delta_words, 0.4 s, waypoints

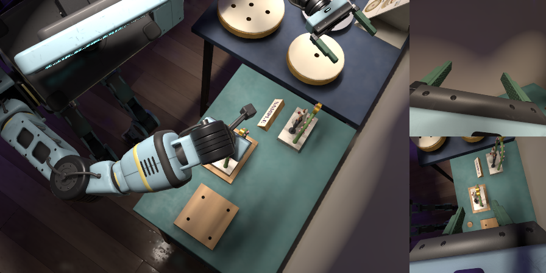R 99 868 350, 28 86 42, 83 0 -56, 60. L 409 811 585, 57 4 -82, -80 25 -54, 110. Base. Camera 1181, 3 93 37, 100 -4 0

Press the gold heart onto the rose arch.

done
